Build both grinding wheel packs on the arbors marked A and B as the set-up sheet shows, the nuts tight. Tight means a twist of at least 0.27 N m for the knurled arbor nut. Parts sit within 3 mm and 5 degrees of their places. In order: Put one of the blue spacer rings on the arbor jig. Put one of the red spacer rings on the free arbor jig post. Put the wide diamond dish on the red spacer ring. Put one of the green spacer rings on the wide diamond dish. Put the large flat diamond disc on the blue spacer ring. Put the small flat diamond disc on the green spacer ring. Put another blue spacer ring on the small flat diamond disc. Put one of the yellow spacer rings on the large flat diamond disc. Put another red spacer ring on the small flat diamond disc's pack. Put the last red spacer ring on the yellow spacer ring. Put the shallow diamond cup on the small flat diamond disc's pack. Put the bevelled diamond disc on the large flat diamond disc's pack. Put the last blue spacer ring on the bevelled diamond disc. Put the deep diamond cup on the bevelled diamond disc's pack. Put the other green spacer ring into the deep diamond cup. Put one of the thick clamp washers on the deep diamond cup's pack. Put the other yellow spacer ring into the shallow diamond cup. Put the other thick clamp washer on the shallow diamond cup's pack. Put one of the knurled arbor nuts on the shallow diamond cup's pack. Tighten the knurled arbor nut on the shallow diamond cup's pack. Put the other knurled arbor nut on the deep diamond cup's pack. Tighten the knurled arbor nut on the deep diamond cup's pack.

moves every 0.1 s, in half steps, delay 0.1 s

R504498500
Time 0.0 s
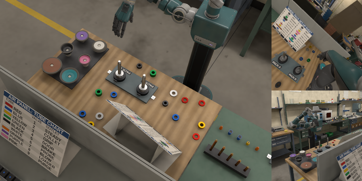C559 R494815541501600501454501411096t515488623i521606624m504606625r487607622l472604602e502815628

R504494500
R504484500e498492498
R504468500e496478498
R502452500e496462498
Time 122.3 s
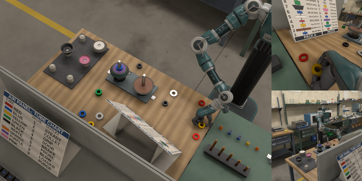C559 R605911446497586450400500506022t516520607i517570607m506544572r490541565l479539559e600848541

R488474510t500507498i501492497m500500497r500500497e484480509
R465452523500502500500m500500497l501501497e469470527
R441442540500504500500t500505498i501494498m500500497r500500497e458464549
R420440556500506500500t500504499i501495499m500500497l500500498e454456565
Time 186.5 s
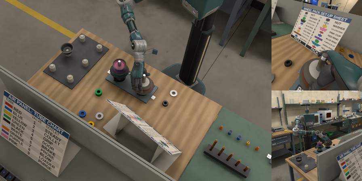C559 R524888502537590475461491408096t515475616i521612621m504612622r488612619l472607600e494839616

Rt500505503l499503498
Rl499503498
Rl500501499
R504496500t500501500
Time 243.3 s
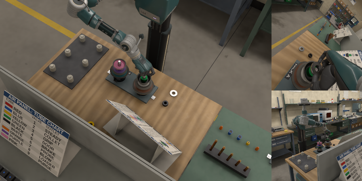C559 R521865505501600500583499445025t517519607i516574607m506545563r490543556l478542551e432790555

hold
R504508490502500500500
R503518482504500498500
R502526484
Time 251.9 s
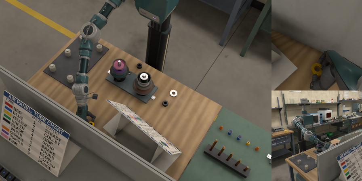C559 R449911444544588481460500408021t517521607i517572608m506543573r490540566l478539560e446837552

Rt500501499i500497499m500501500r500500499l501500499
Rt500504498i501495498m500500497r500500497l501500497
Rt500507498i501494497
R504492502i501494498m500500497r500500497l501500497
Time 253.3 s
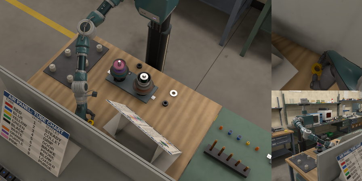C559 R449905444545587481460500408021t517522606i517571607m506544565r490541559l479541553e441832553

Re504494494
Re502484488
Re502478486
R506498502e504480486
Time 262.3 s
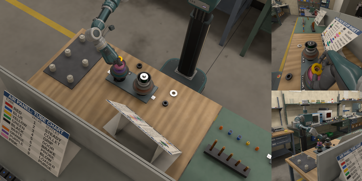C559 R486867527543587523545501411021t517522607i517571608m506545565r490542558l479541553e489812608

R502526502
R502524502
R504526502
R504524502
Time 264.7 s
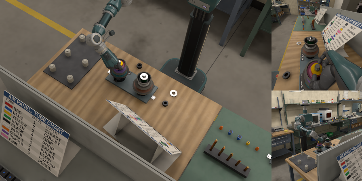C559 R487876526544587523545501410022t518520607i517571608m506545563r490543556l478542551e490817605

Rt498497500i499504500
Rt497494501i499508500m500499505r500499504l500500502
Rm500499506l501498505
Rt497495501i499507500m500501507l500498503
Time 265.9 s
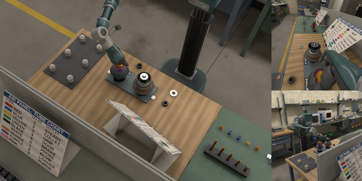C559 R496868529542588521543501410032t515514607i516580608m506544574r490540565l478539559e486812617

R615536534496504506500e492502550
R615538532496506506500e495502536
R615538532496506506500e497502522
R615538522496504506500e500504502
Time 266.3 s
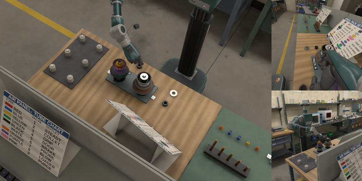C559 R519874536538591518540501408031t516515607i516578607m506544574r490540566l478539559e484812627

R616542508496504506500e503502478
R613546485496506508500
R605550463496508510500
R592552439496508510500
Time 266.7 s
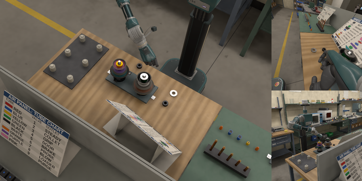C559 R541883537535593514537500407031t516515607i516578607m506544574r490540566l478539559e484812624

R577550420496508510500
R563546408496506510500e545524393
R553546404496506510500e553526398
R547544401496508508500e559530406
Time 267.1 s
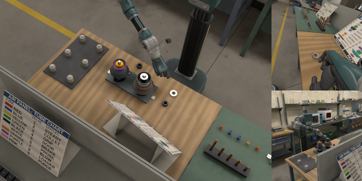C559 R556893523529595511533501406031t516515607i516578607m506544574r490540566l478539559e491815603

R543542403496508508500e563532414
R536536421496506508500
R524530443
R511518470498504504500
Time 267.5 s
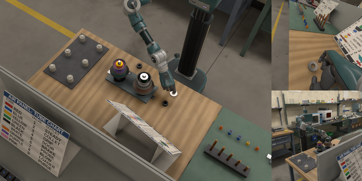C559 R565902504525597508530500404031t516515607i516578607m506544574r490540566l478539559e503821585

R504508488
hold
R502500500
hold
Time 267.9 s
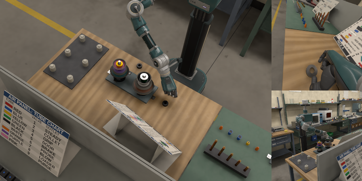C559 R566904500524597507528500404031t516515607i516578607m506544574r490540566l478539559e506823582

hold
R504502502t500499501i500501501
R510514502t499498502i499502503
R516528502
R516536502
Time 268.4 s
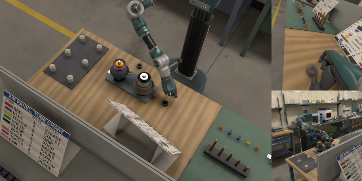C559 R567906500524597507528500404033t516514609i515580609m506544574r490540566l478539559e506823582

R512534502
R506528502
R504520502
R502510502
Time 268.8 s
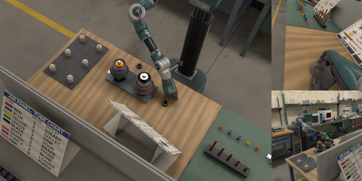C559 R569912500524597507528500404033t515514609i515580610m506544574r490540566l478539559e509828581

R502510502
Ri500499500
hold
R502510502
Rt501506498i501495497
hold
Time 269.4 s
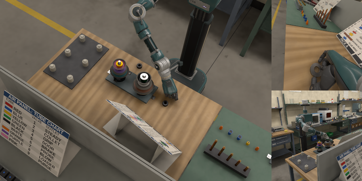C559 R569912500523597507528500404033t516514608i515580610m506544574r490540566l478539559e509828581

Ri501496498
Rt499499500i501495500
Rt499502500i500498500
Rt499505499i500496499m500500498r500500498l500500498
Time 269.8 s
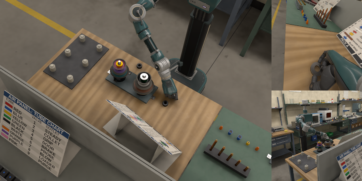C559 R569913500523597507528500404027t517517606i517575608m506544574r490540566l478539559e509829581

Rt500508499i501494498m500500497r500500497l501500497
Rm500500497
R502492502t500508499i501493498m500500497r500500497l501501497
R502468502m500500497r500500497e492478498
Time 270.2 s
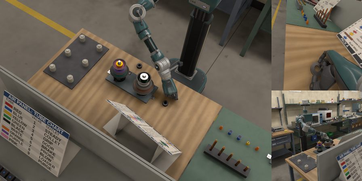C559 R569913500523597507528500404025t517519606i517575607m506544571r490540563l479539557e509829581

R502436500m500500497l500500498e482458501
R502406502m500500497r500500497l500500498e476440503
R496394512
R481390521500498500500m500500497r500501497l500501498
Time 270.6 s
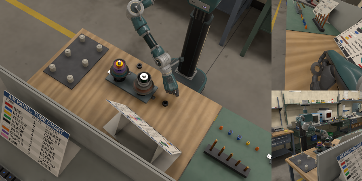C559 R568900500523597506528500404025t516519607i516575607m506544567r490540560l479540554e506822582

R463406537502496500500
R444424552502494500500t501507498m500500497l500501498
R430444566502494500500m500501498r499501499e446464578
R422458572500492500500e447468588
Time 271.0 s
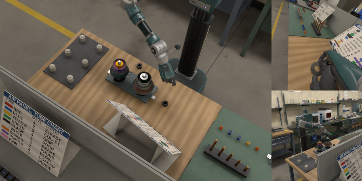C559 R560882508523597507530500405025t516519607i516575607m506544564r490541557l478541552e497810590

R418464571500492500500
R414468565502492500500t501507498m500500499r500501499l500501500
R408466555502494500500
R403468545502492500500
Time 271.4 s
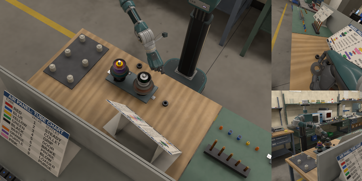C559 R542875522523597508535500406025t516519607i516575607m506545563r490542556l478542551e488805609

R399468535502492500500
R395468523502494500500e491502548
R394468513500494500500e493498534
R392470507500494500500e497498518
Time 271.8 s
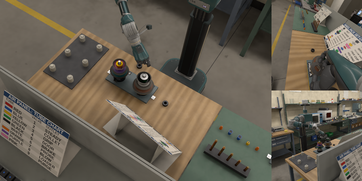C559 R521868528522597509539500408025t517519606i516575607m506545562r490543556l478542551e484806622

R392470503500494500500
R392466499500494500500
R398482499502494500500
R406492497
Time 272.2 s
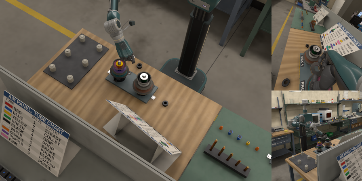C559 R499863528522597510543499410025t517519606i516575607m506545562r490543556l478542551e484806625

R430510500502496502500
R464526501500498502500
R490528502
hold
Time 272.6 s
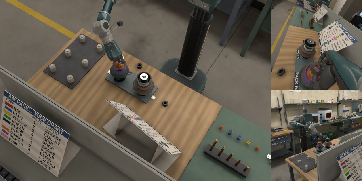C559 R486866528522597511544500410025t517519606i516575607m506545562r490543556l478542551e485808621

R504502500
hold
hold
R502508494498500502500
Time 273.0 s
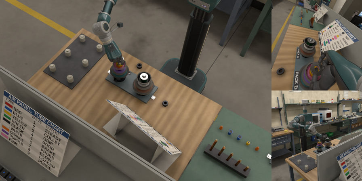C559 R486867528522597511544500410025t517519606i516575607m506545562r490543556l478542551e485809621

R502518488
R502524490498500502500
R502524496
R502522500
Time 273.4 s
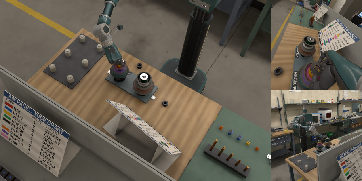C559 R486871526521597509544499410025t517519606i516575607m506545562r490543556l478542551e485811619

R504522502
R504518500
R504516500
hold
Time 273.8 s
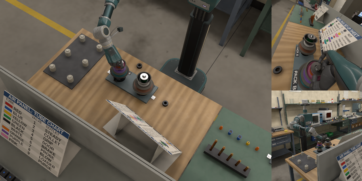C559 R486875526521597509544499410025t517519606i516575607m506545562r490543556l478542551e486813619

hold
hold
R504498500
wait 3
Rt500504499i500496499
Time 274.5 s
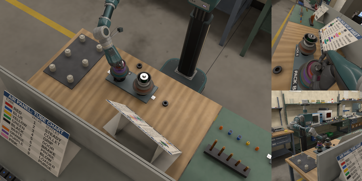C559 R486875526521597509544499410026t518519606i516575607m506545562r490543556l478542551e486813619

Rt500501500i500499500
Rt500499500i500501500
Rt499498500i500501500
Ri500502500
Rt499497502i499503501
Rt499493507i499506507m500499503r500499502l500499502
Rt498493508m500499506r500499504l500499503
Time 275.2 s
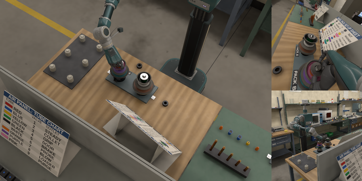C559 R486875526521597509544499410031t517516608i516578608m506545563r490542556l478542551e486813619

Rt498495505m500500507r500497505l501498505
Ri500503502m500500506r500499506l500499503
R502498502t498495501i500504502m500500506l501498504
R504478502t497495501r500501503
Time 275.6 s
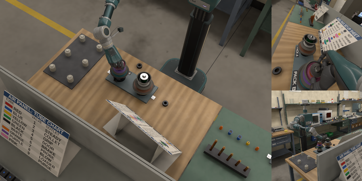C559 R486874526521597509544499410034t516513614i515580614m506544571r490540563l478540556e486813618

R520460499i499504501r500500502l501499503
R554448494498502504500t500499500r500500502
R588458489498504506500t502502499i500499499
R611480483496506508500e496476506
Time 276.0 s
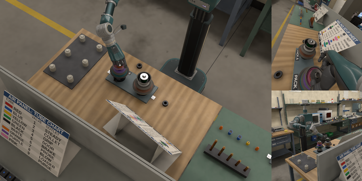C559 R492867525519598509543499410040t514509615i515584615m506544574r490540566l479539559e485810620

R617502480496508508500
R619510474496508510500
R617510466496506508500
R613510456496506508500
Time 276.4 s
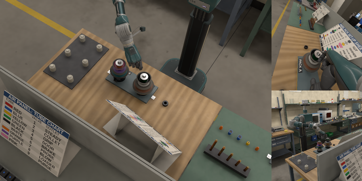C559 R515867520514599505539500408037t515511614i515583614m506544574r490540566l479539559e485806620

R606512443498508508500e522488427
R598510431496508510500e533486409
R591510421496508510500e541490405
R583510413496508510500e551498400
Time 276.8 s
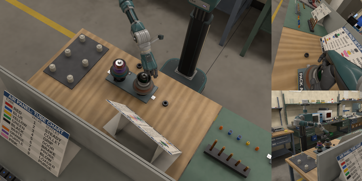C559 R535869508508600503535500406037t515511614i515583614m506544574r490540566l479539559e489804605

R575514408498508508500e561504398
R567522408498506508500e567512406
R559538416496506508500
R548568435496506508500
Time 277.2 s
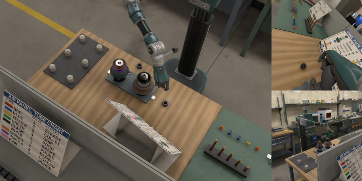C559 R549873489503600502531501405037t515511614i515583614m506544574r490540566l479539559e501804585

R531594457
R515606478e539562473
R504600494
R500576502
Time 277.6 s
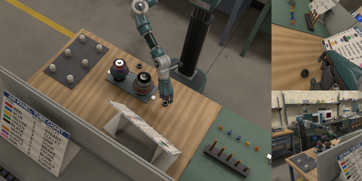C559 R554891481500600501529500404037t515511614i515583614m506544574r490540566l479539559e512813575

R500548502
hold
R502508502
R502500502
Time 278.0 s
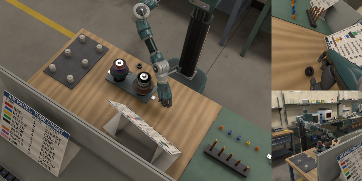C559 R554900481500600500528500404037t515511614i515583614m506544574r490540566l479539559e514820574

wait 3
Ri500500501m500500501
Rt500497504i501505506m499500509
Rt501490509i503513510m499507528
Rt500483509i506517508m499534545
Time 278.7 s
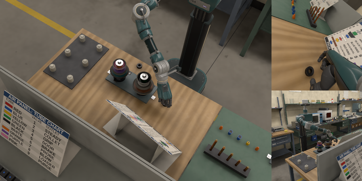C559 R554900481500600500528500404041t515509616i516587618m506543580r490540566l479539559e514820574

Rt497483505i505514504m501557540
Rt500487501i504506501m501547522
Ri503503501m501529504
Rt501497500i503502500m500514500
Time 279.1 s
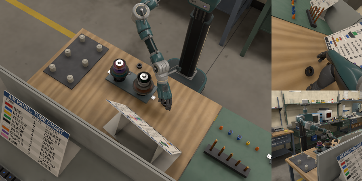C559 R554900481500600500528500404096t515489623i522603625m506596626r490540566l479539559e514820574

hold
hold
R506514504t500505502i500496501m500494500
R508528504t500510502i500490501m500488500
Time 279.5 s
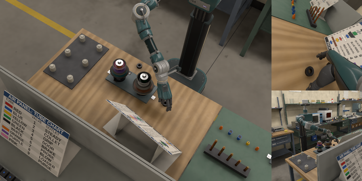C559 R554900481500600500528500404096t515488623i524605625m506606626r490540566l479539559e514820574

R510534504t500513501i500487500
R506528502500500502500t500512500i500489500m500489500
R504524502t500510500i500489500m500489500
R502518502t500511500i500487500m500489500
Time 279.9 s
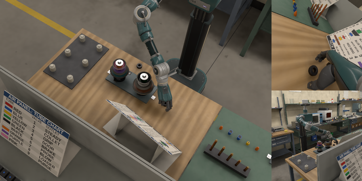C559 R555907482500600500528500404073t515503625i524590625m506592626r490540566l479539559e516824574

R504510502t500512500i500489500m500488500
Rt500504500i500501500m500499500
Rt500498500i500499500m500498500
R502500502t500502500i500498500m500497500
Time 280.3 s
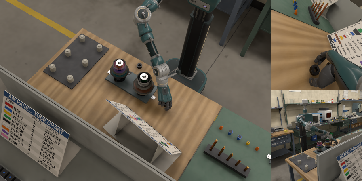C559 R555908482500600500528500404054t515513625i524582626m506582626r490540566l479539559e517825574

hold
Ri500495500m500494500
Rt500504500i500494500m500494500
Rt500505500m500494500
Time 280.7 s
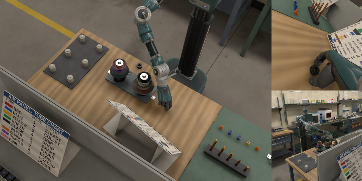C559 R555908482500600500528500404047t515514625i524577626m506577626r490540566l479539559e517825574

Ri500494500m500494500
Rt500505500i500494500m500494500
Rt500505500i500494500m500494500
Rt500505500i500494500m500494500
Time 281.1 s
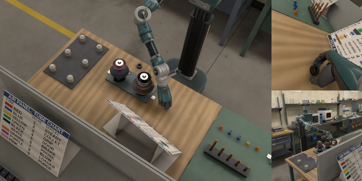C559 R555908482500600500528500404035t515519625i524570626m506569626r490540566l479539559e517825574

Rt500506500i500494500m500494500
Rt500506500i500493500m500494500
Rt500504499i499497499m500498499
Rt500511497i499495498m500495497r500500498l500500499
Rt501518495i498493497m500493496r500500497l501500497
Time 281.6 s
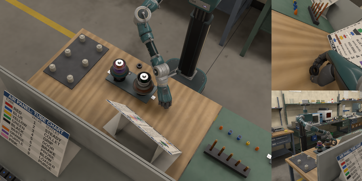C559 R555908482500600500528500404028t515521625i524565626m506565626r490540566l479539559e517825574

R504486502t502520495i499491497m500492496
R502462502m500491497r500500497l501501497e490474500
R500432510t501513497i499493498m500494498r500500497l501500497e474454507
R495410528500498500500e457440519
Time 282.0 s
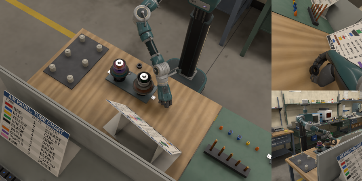C559 R554904482500600500528500404026t515523624i524565625m506564625r490540562l479539556e516824574

R486410554500494500500t501515497i498492498m500493498r500500497l500500498
R476422577500492500500t501517496i499491498m500492497l500500498
R471442597500490500500t502519496m500491497r500501497l500501498
R469452605502490500500i499490497
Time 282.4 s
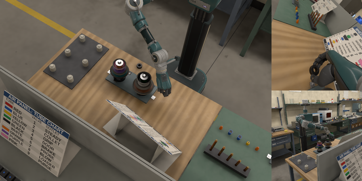C559 R551888494499600500532500405026t515523624i524565626m506564626r490540559l479539553e504812582

R465458607502490500500l500501499e437460590
R461458605502488500500i498490497r499501498l500501499
R451458599502488500500
R439454588502488500500
